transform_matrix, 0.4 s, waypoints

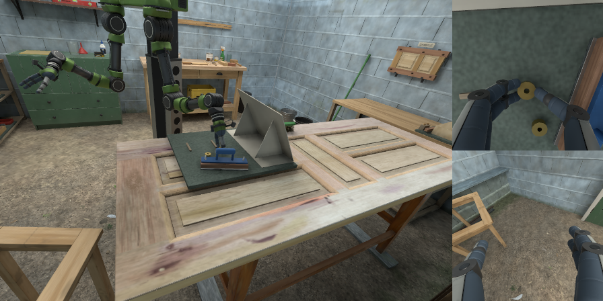R 596 -191 999, 83 12 -54, 14 -99 0, 126, tips 0 -75 146, 12 74 147, -12 74 147. L 141 744 846, -14 11 -98, 62 79 0, 20, tips 0 19 144, 12 -20 146, -12 -18 145. Base. Camera 899 1270 1373, -72 -47 -51, -59 80 10
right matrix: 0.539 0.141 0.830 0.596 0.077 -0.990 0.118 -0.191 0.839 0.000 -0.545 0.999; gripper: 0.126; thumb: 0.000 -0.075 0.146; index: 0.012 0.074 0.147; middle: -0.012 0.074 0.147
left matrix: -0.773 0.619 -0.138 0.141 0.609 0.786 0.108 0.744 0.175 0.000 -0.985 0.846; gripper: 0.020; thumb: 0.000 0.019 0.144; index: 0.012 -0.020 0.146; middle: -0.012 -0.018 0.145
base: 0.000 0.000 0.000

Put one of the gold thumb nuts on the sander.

right matrix: 0.538 0.141 0.831 0.596 0.076 -0.990 0.119 -0.191 0.840 -0.001 -0.543 0.999
left matrix: -0.796 0.589 -0.141 0.145 0.579 0.808 0.105 0.769 0.175 0.002 -0.985 0.888; gripper: 0.005; thumb: 0.000 0.009 0.141; index: 0.012 -0.009 0.143; middle: -0.012 -0.012 0.144
